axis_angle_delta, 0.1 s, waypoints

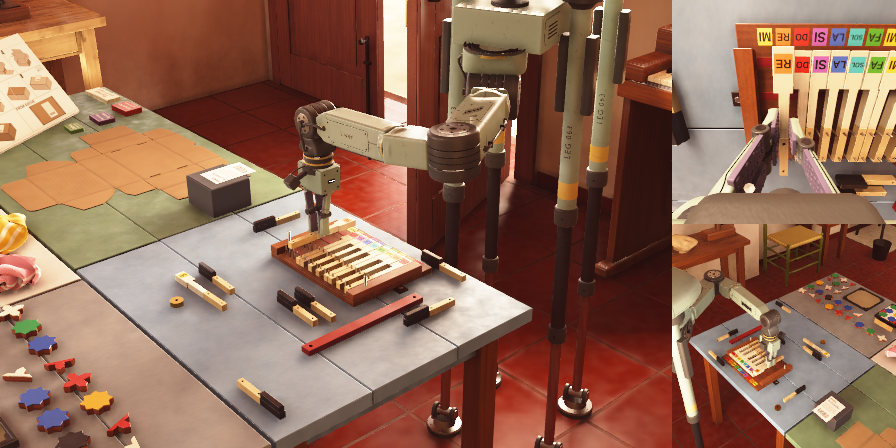R 492 -276 67, 0 0 -100, 35 94 0, 12. Base. Camera 2043 743 999, -76 -48 -45, -52 85 -3

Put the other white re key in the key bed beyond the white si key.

position: 0.0 -0.1 -0.4; rotation: 0.54 0.58 0.61 0.1; gripper: 0.0
base: -0.1 0.0 0.0
